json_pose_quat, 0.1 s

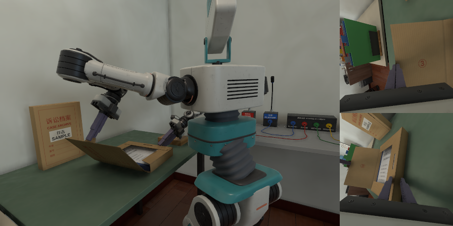R 397 113 43, -8 83 -56, 33 -51 -80, 29. L 249 499 196, -26 57 -78, 42 -66 -63, 1. Base. Camera -534 579 407, 86 -49 -17, -50 -87 -3
{"right": {"position": [0.397, 0.113, 0.043], "rotation": [0.468, -0.867, -0.165, -0.044], "gripper": 0.029}, "left": {"position": [0.249, 0.499, 0.196], "rotation": [0.330, -0.909, -0.249, 0.053], "gripper": 0.001}, "base": [0.000, 0.000, 0.000]}

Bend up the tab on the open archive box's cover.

{"right": {"position": [0.398, 0.111, 0.037], "rotation": [0.460, -0.871, -0.166, -0.044], "gripper": 0.028}, "left": {"position": [0.245, 0.507, 0.188], "rotation": [0.316, -0.913, -0.255, 0.047], "gripper": 0.000}}
